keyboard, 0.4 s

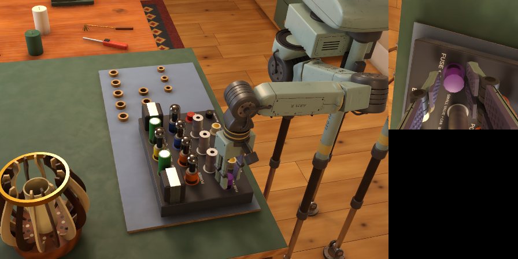R 144 852 820, 0 100 0, -88 0 -48, 34. Base. Camera 952, 4 65 76, 100 -6 0

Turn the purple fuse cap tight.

> q28 x21
